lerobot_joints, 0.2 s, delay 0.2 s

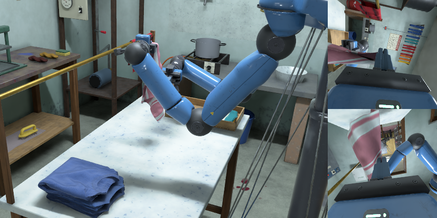R joints -2 19 94 81 -98 -68, 515 18 250, -11 98 -19, -99 -11 1, 2. L joints 8 28 110 82 -88 -131, 575 60 431, 25 -97 -7, 2 -7 100, 2. Torso joints 670. Base. Camera -28 1345 759, 35 -85 -39, -92 -39 5
{"right_j1.pos": -2.0, "right_j2.pos": 18.9, "right_j3.pos": 94.1, "right_j4.pos": 81.4, "right_j5.pos": -98.1, "right_j6.pos": -67.6, "right_grip.pos": 2, "left_j1.pos": 7.8, "left_j2.pos": 28.3, "left_j3.pos": 110.3, "left_j4.pos": 82.2, "left_j5.pos": -88.5, "left_j6.pos": -130.8, "left_grip.pos": 2, "t1.pos": 670.5, "forward.pos": 0.0, "left.pos": 0.0, "turn_left.pos": 0.0}

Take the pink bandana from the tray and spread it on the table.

{"right_j1.pos": 0.1, "right_j2.pos": 16.1, "right_j3.pos": 99.4, "right_j4.pos": 79.2, "right_j5.pos": -95.1, "right_j6.pos": -70.5, "right_grip.pos": 0, "left_j1.pos": 8.1, "left_j2.pos": 26.4, "left_j3.pos": 113.7, "left_j4.pos": 78.2, "left_j5.pos": -87.4, "left_j6.pos": -129.3, "left_grip.pos": 0, "t1.pos": 670.5, "forward.pos": -0.1, "left.pos": -0.2, "turn_left.pos": 0.0}
